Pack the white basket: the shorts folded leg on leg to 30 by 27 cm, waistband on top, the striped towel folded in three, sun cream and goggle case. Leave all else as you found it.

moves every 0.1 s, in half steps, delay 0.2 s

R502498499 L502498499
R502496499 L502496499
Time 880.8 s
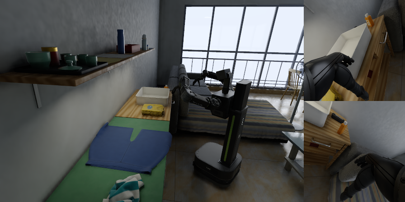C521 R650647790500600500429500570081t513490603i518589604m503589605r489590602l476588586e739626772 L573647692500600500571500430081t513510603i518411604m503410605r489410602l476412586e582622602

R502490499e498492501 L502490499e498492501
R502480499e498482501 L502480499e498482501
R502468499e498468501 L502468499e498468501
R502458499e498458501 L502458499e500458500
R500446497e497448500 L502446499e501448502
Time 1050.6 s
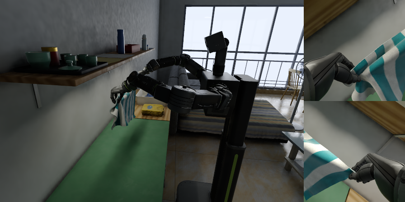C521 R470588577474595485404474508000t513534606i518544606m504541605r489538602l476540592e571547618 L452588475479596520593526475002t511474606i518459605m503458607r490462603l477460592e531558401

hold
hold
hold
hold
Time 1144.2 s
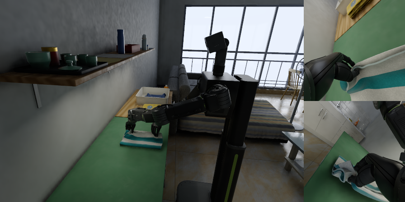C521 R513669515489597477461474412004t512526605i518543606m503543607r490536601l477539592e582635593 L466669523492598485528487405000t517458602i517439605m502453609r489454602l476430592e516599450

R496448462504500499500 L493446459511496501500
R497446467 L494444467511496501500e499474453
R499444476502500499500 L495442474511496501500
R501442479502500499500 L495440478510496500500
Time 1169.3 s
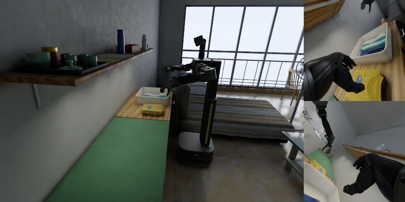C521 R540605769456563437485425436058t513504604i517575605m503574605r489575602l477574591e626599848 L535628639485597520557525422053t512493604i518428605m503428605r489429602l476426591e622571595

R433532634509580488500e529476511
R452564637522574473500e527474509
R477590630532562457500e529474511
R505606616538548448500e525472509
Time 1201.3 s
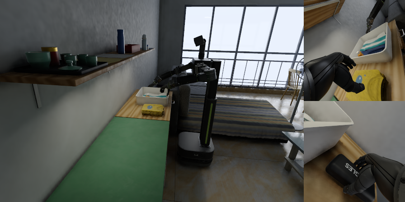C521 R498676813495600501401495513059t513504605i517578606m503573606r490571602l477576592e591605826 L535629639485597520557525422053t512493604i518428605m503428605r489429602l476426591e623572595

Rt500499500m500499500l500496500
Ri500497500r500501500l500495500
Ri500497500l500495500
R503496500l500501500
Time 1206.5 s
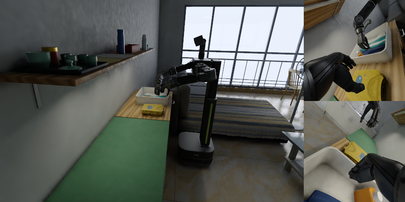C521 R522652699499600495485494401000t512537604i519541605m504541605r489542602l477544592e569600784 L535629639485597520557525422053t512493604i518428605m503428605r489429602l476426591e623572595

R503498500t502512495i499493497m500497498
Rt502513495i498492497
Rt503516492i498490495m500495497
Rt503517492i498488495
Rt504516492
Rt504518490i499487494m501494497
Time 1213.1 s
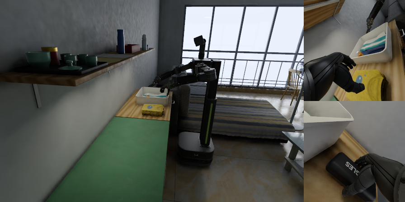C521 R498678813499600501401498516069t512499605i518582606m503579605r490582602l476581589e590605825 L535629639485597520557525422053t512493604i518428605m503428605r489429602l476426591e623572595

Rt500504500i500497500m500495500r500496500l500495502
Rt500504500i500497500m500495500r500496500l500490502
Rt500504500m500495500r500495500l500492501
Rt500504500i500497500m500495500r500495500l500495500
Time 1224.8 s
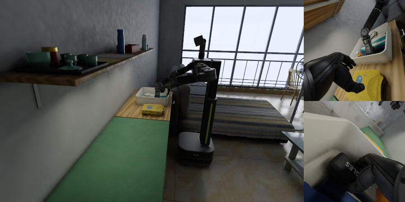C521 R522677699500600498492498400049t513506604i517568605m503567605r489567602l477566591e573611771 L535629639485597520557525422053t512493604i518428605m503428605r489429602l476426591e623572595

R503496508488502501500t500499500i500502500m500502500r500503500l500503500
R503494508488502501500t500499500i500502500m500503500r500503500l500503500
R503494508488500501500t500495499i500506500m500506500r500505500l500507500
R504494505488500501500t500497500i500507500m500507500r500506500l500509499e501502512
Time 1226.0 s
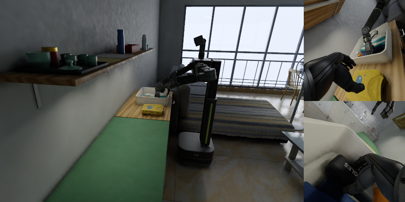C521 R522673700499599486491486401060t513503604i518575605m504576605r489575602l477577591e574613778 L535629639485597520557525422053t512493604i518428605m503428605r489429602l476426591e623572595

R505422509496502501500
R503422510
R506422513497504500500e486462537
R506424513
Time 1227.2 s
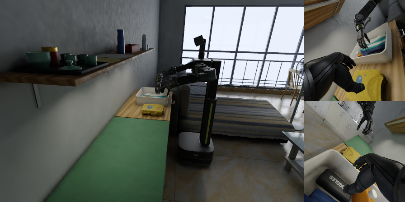C521 R523647703498599483489483402059t513503605i518575605m504576605r489575602l477577591e570601791 L535629639485597520557525422053t512493604i518428605m503428605r489429602l476426591e623572595

R512474529498508501500t500491500i500509500m500508500r500509500l500507497 L504496502t500508500i500492500m500492500r500491500l501495499
R522454551497514502500t500487499i500511500m500514500r500511500l500508497 L507496502501498502500t500513500i500487500m500487500r500486500l501491497
R530440568496520501500l500507496 L510494503t501515499i500486499m500485500r500486500l500490495
R540430586496524501500t500494499i500505499r500507500l500506497 L512494503i500491499l500492496
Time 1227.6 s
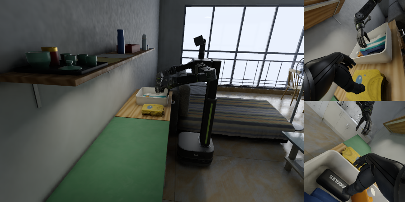C521 R524645705497598483486482403071t512498605i518581606m504581605r489581602l477581589e570601794 L535629639485597521557526422062t512498604i518423605m503423605r489423602l477423591e623572595

R545426597493526501500e540460616 L512492503501498502500i500496499r500495500l499494497
R550434606493528501500l499504498 L514492502
R554446610493530501500 L514492502503498500500
R556460614493530501500 L516492500503498500500
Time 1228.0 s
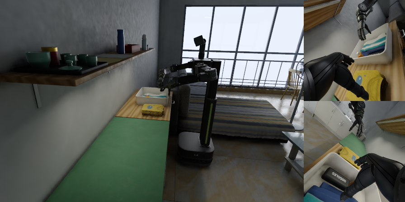C521 R529635718494598481474480406081t513490603i518588605m504590605r489590602l477587586e574596809 L537628639484596521558527423081t513510603i518412604m503411605r489411602l477414587e624571595

R557470615494530499500 L517492502504498502500
R559478617493530501500 L518492501502496503500
R560482618494530502500 L520492502502496503500
R563484619494530502500 L521494501502496503500
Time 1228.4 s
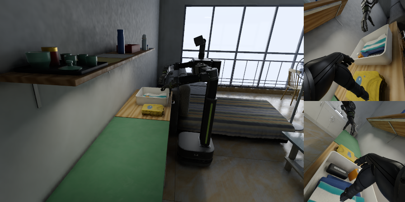C521 R537628735489597478459476412081t513489603i518588604m504590605r489590602l476588586e586592827 L539627639483596523558528424081t513511603i518411604m503411605r489410602l476412586e627571596

R564486620494530502500 L521494501
R565486622494530502500 L523494500502498503500
R566488623495532504500 L524492501505498503500
R568490625495532504500 L526492500505496503500
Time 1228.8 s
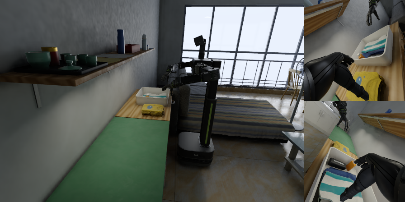C521 R546625753484596477446472421081t513489603i518589604m504590605r489590602l476588586e604590842 L541626639481595523559530425081t513511603i518411604m503411605r489410602l476412586e631571596

R571492625495532504500 L526492500505496503500
R572494627494532505500 L528492501504496505500
R572496627494530505500 L528492501504496505500
R570496621495530507500 L528492501505496503500
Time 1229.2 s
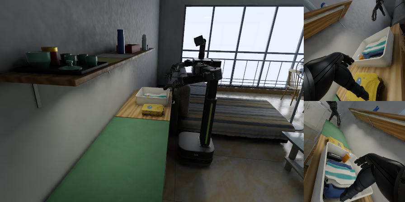C521 R556624772477595477434468432081t513489603i518589604m504590605r489590602l476588586e628583852 L545625640479594525560533427081t513511603i518411604m503411605r489410602l476412586e635571596

R563496613497528505500e638426481 L526494500
R554498595498524504500e614438477 L520494500504498502500
R541498575497518502500 L517496499504498502500
R526500549498512501500
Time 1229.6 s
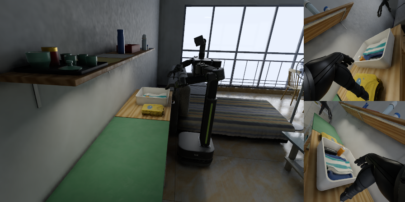C521 R566623790471593478426464444081t513489603i518589604m504590605r489590602l476588586e653571852 L549624640476593527561536429081t513511603i518411604m503411605r489410602l476412586e641571597

R514500527
hold
hold
hold
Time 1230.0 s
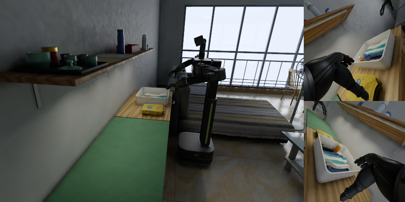C521 R570623798468593479423462449081t513489603i518589604m504590605r489590602l476588586e663565849 L551623640475593528561537430081t513511603i518411604m503411605r489410602l476412586e643571598

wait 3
R502502499
R500502497
hold
hold
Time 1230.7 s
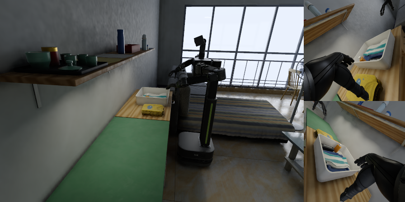C521 R570623798469593480422463449081t513489603i518589604m504590605r489590602l476588586e664565849 L550623640476593528561537430081t513511603i518411604m503411605r489410602l476412586e643571598

hold
hold
hold
hold
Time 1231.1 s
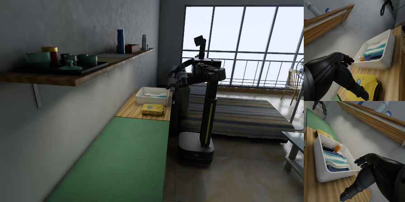C521 R570623798469593480422463449081t513489603i518589604m504590605r489590602l476588586e664565849 L550623640476593528561537430081t513511603i518411604m503411605r489410602l476412586e643571598

hold
hold
hold
hold
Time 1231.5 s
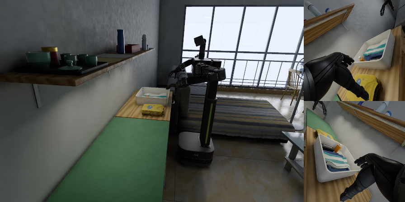C521 R570623798469593480422463449081t513489603i518589604m504590605r489590602l476588586e664565849 L550623640476593528561537430081t513511603i518411604m503411605r489410602l476412586e643571598

hold
hold
hold
hold
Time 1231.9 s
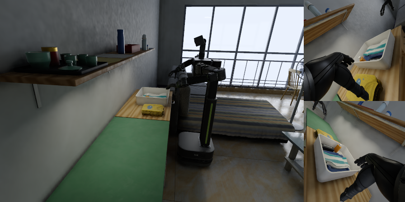C521 R570623798469593480422463449081t513489603i518589604m504590605r489590602l476588586e664565849 L550623640476593528561537430081t513511603i518411604m503411605r489410602l476412586e643571598

done
